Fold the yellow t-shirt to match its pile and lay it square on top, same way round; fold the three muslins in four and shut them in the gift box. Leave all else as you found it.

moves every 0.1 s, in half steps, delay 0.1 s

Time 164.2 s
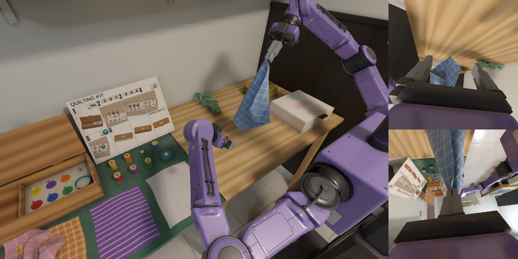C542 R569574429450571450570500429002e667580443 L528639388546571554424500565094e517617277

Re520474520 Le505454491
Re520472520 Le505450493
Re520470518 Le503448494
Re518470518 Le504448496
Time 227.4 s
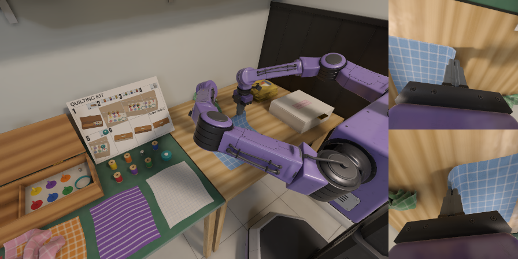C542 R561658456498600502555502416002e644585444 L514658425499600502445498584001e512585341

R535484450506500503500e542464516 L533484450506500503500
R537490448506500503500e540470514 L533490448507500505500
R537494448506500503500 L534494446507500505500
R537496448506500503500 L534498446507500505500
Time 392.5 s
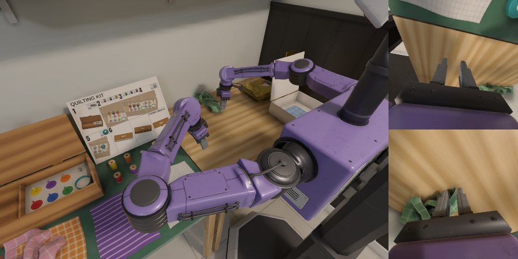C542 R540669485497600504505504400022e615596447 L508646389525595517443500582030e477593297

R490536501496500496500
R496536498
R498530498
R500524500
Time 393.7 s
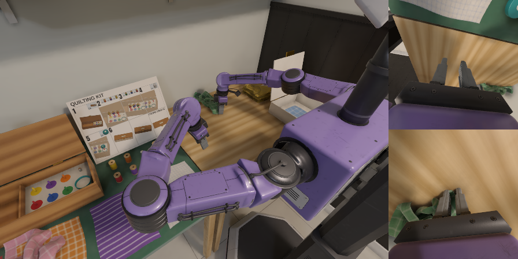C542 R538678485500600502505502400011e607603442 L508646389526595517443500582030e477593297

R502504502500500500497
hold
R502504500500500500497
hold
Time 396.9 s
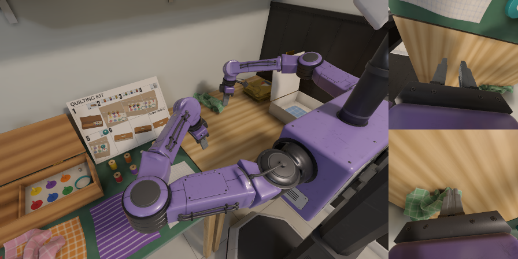C542 R542660481493600501504502400002e623589450 L508646389526595517443501582030e477594297

R524486423497534490500 L487488513500512500500
R524490421497534490500 L485488514500512500500
R524494419495536490500 L485488514500512500500
R519496417495536492500 L485488514500512500500
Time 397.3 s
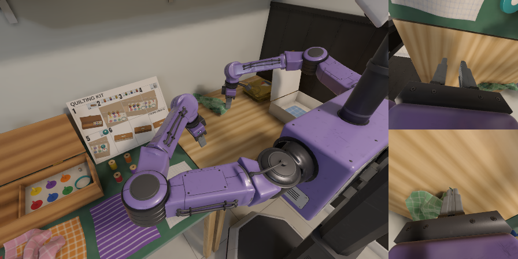C542 R546658470498600501487501401002e627584451 L506645391527595515448501585030e476592300

R517498418495536492500e503470494 L487488513500512500500
R513500416497534494500e499472492 L487488513500514500500
R511500416497534494500e495474490 L487488513502514500500
R509500417497534494500e493472489 L485488514502514500500
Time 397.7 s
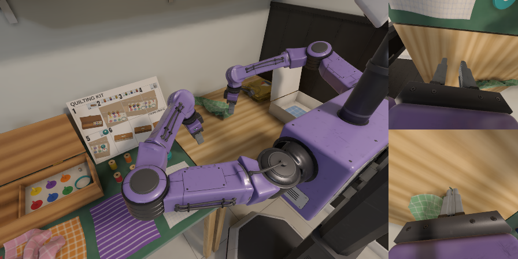C542 R548657457501600499468500405002e628578450 L504643393528595514454501589030e476591303

R507500415497536494500e489474487 L485488514500512502500
R507500413495536494500 L487488513500512502500
R509500413495536494500 L488488515500512500500
R509500415495534494500 L488490515500512500500
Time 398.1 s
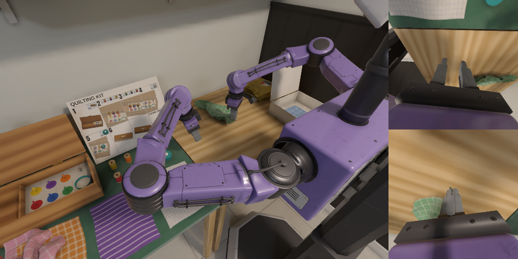C542 R550658444504600498451500413002e626574448 L501641395528595512461500592030e475590306

R511500414495534494500 L486488516500512500500
R509502415495534494500e484476484 L485488514500512500500
R511502414495534494500e482480484 L485488514500514500500
R511504412495534494500 L487488513500514500500
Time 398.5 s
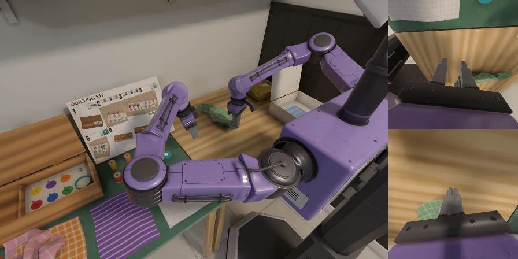C542 R551658430506600495435500424002e623569445 L499639398529595510467500594030e475589309

R511504412496534496500 L487490513500514500500
R511504412494534497500 L487488513500512500500
R509504417494532497500 L487488513502512500500
R508504439496524496500e486488485
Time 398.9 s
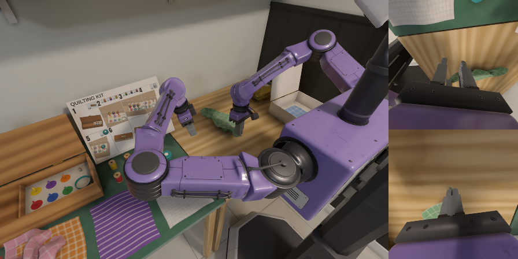C542 R553658416507599491422500437002e620565442 L497637400530595508474501597030e475588312

hold
L498498502
hold
hold
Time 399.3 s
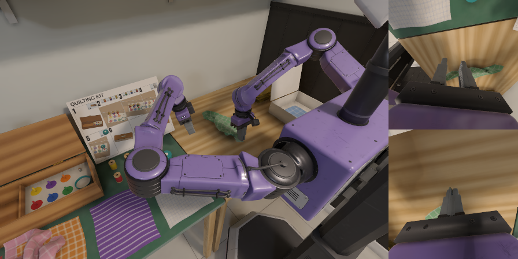C542 R553659409508599489416500445002e618564440 L496636401530595507478500597030e474588313

hold
R499478510502494502500 L504498500500500498500
R500456520504488504500 L506498501501498494500
R501436528505482506500 L510496501503498490500
R501432532507478505500e537476504 L512496501505498487500
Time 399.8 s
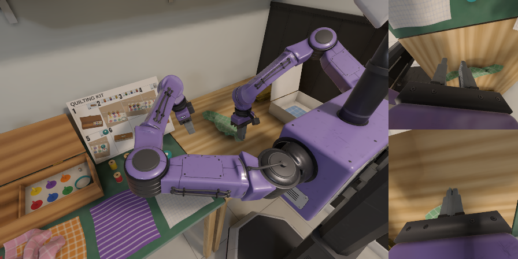C542 R553657410507599489418500443002e619563440 L496636401531595507477500597030e474588313

R501432532507476505500 L512494501504498485500
R501432530507476505500 L512496501502498486500
R501432530507478505500 L512496501502498486500
R503432528507478507500 L512496501503498488500
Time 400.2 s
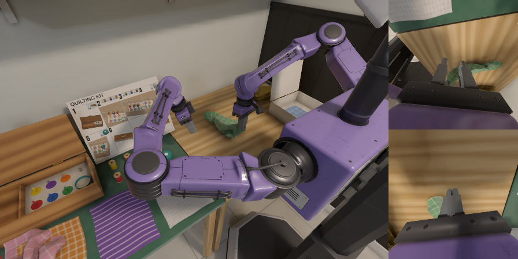C542 R553646415505600493425499434002e625559440 L498635401538592510476499597030e474589312

R505434526507478507500e534482500 L512494501505496487500
R505434524507478505500e532486501 L512494501505496487500
R504436522507478505500e530488501 L512494501505496487500
R502436522507476505500e528486499 L512496503502498486500
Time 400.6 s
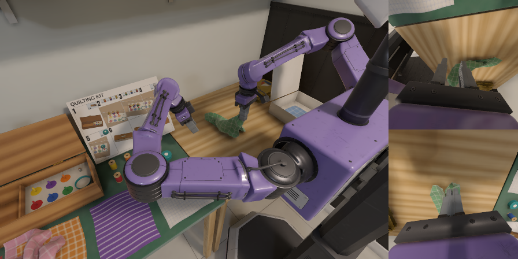C542 R554634419501600498435499424002e632555440 L500634401545589513474499597030e475590310

R504436520507474505500e528486499 L510496501503498488500
R504436518505474506500e526488499 L510496501502498486500
R506436517504472504500e526490499 L510494501505498487500
R506438517504472504500e524492499 L512494501505498487500
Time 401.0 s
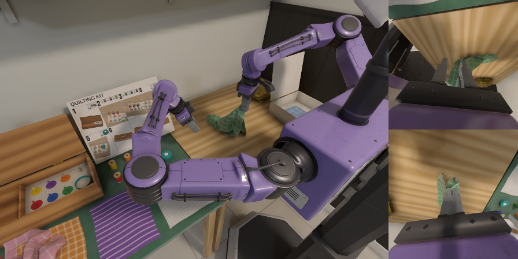C542 R554625422499600501444500417002e635553440 L502634402550585514473500596030e475590310

R504436518504472504500e524492497 L512494503505498487500
R504436518505472506500e522492498 L512494501503498488500
R504436516505472506500e522492498 L510494503502498486500
R506438515504472504500e520492498 L510494501502498486500
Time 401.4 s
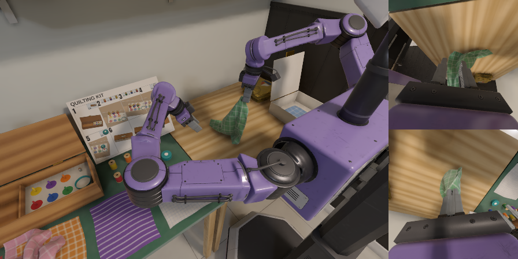C542 R555615425496600503457501410002e639552440 L503633402556581517472499596030e475591309

R505440513504472504500e518494498 L510494501504496485500
R505440513504474504500e518494498 L510494501505496487500
R505442512505474506500e518494498 L510494501505496487500
R507442511505474506500e518496498 L512494501505498487500
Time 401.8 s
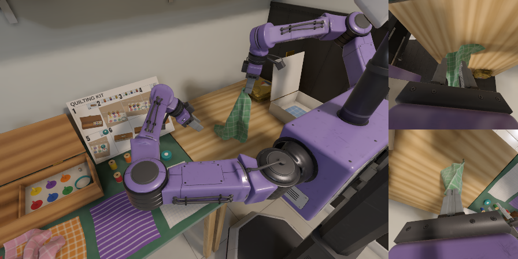C542 R556606427493600504472502404002e642551440 L505632402561577519470500596030e475592308

R507444509505472506500e516496498 L512494501503498488500
R509446509506472503500e514496499 L512494501503498488500
R509448507506472503500 L510494501505498487500
R509450505506470503500 L510494501504498485500
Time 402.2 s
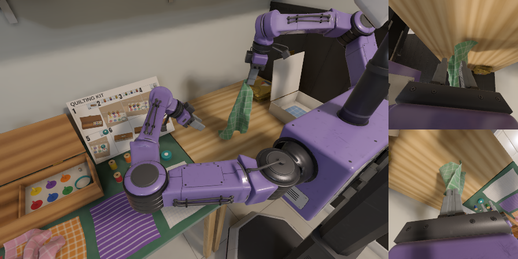C542 R557597429490599506486504401002e645550440 L507631402566572521469500595030e475593307

R509450505506468503500 L510496501504498485500
R510450503506466503500 L510494501504498485500
R510450503508466501500 L510494501505498487500
R512450503508466501500 L510494501505498487500
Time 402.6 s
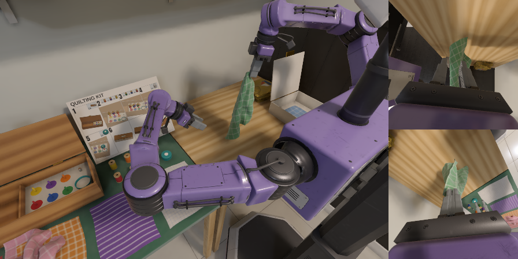C542 R558589430487599507503507400002e647550439 L508630403571566524468500595030e475594306

R512450503510466501500e508500499 L510494501505498487500
R512450503510466503500 L510494501505498487500
R512452503510466503500 L510494501505498487500
R512454503508466503500 L510494501505498487500
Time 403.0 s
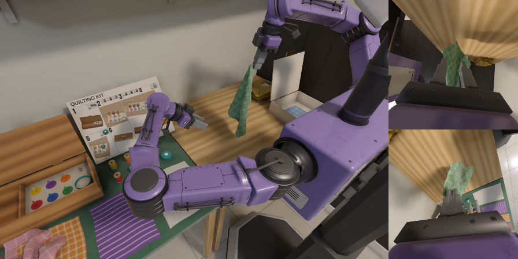C542 R560581430484598509521513403002e649549439 L510630403575560526467500594030e475594304

R512456501508466501500 L510494501505498487500
R512460499508464501500 L510494501505498487500
R510464499510464501500 L510494501505498487500
R508470499510464503500 L510492501505498487500
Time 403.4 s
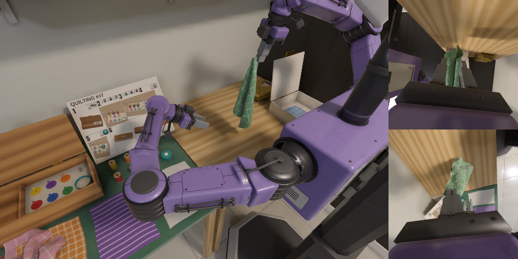C542 R562574430481598511539517409002e650549439 L511629403579555529466499594030e475595303

R506476499510466503500 L510492501507498487500
R506480499508464501500e501512512 L510492501504498485500
R504486498510460499500e495514513 L508494501504498485500
R504490498510456497500e491516513 L508494501504498485500
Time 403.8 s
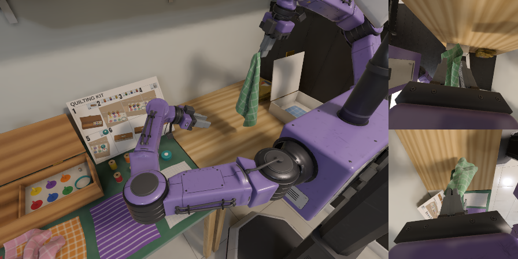C542 R563569430478597512555523420002e651550439 L513627403582548531465499594030e475596302

R502492498512454495500 L508494503505498487500
R504494496512454495500 L508494501505498487500
R504492496512454495500 L510494501505498487500
R504494496512452495500 L510494501505498487500
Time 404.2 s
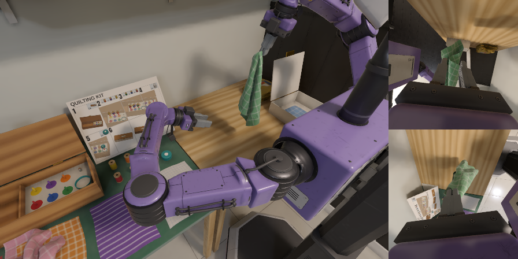C542 R564568430477597512573525436002e650552441 L514627403585541533464500593030e476597302

R504494496511452493500 L510494501505498487500
R502496496511452493500e487514511 L508492501505498487500
R502496496512452495500 L508494501505498487500
R502496496512452495500 L508494499507498487500
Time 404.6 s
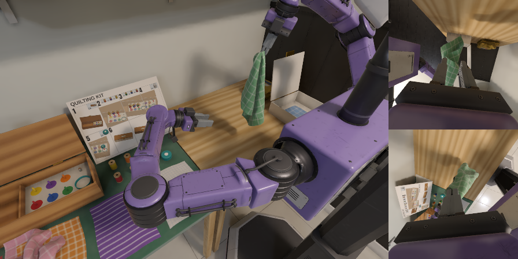C542 R564567429477597512588526459002e648553442 L516626404587534535463500593030e476597301

R504496498512452495500 L510494501505498487500
R504496496512452495500 L510492501505498487500
R504498496512452495500 L508492501504498485500
R502500496512456495500e487516507 L508494499505498487500
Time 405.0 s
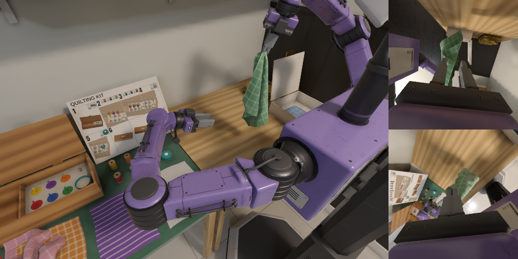C542 R565566429477597512596525485002e647555444 L517625404589527537462500592030e476598301

R502500498508468495500 L504496500
hold
L500498500502500498500
hold
